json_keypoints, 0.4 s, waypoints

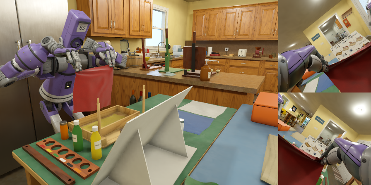R 602 -271 307, 55 1 -84, 84 1 55, 0, tips 14 39 126, 25 49 125, 6 49 127, -10 43 56. L 600 -59 307, 54 1 -84, -84 -1 -54, 0, tips 15 -40 126, 25 -48 125, 8 -49 127, -10 -43 56. Base. Camera 1353 -758 424, -60 76 -26, 78 62 1
{"right": {"points": [535.8, -272.9, 407.3, 593.4, -271.3, 301.6, 610.1, -271.2, 312.5], "thumb": [14.0, 39.5, 126.0], "index": [24.6, 49.1, 125.3], "middle": [6.2, 49.0, 126.8], "ring": [-10.1, 43.0, 55.7]}, "left": {"points": [535.1, -59.7, 407.2, 591.9, -58.9, 301.1, 608.7, -58.6, 312.0], "thumb": [14.6, -39.8, 125.9], "index": [24.8, -48.2, 125.1], "middle": [7.6, -48.8, 126.8], "ring": [-10.0, -43.4, 55.6]}, "base": [0.0, 0.0, 0.000]}

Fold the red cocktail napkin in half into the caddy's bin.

{"right": {"points": [535.7, -270.9, 407.8, 593.3, -269.8, 302.0, 610.0, -269.6, 313.0], "thumb": [16.0, 57.5, 120.1], "index": [21.8, 41.3, 122.3], "middle": [5.9, 41.1, 122.5], "ring": [-10.1, 42.2, 56.3]}, "left": {"points": [534.8, -57.8, 407.2, 591.6, -57.1, 301.0, 608.4, -56.9, 311.9], "thumb": [16.1, -55.6, 120.4], "index": [22.1, -41.6, 122.4], "middle": [5.6, -41.1, 122.2], "ring": [-10.0, -42.8, 55.7]}, "base": [-0.2, 1.5, 0.003]}
